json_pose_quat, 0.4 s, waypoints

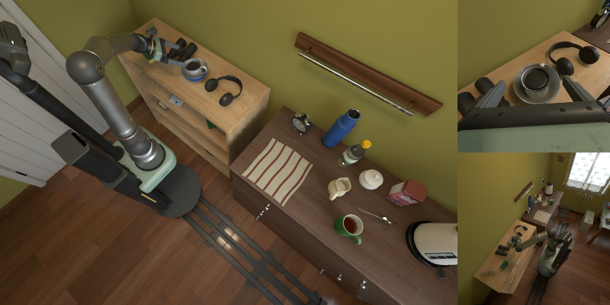R 482 155 1065, 68 -48 -56, -58 -82 1, 110. Base. Camera -6 -607 1844, 29 27 -92, 64 -76 -2
{"arm": {"position": [0.482, 0.155, 1.065], "rotation": [0.144, 0.842, -0.265, 0.448], "gripper": 0.110}, "base": [0.000, 0.000, 0.000]}

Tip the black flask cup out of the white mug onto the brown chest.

{"arm": {"position": [0.491, 0.146, 1.028], "rotation": [0.144, 0.834, -0.265, 0.461], "gripper": 0.103}}
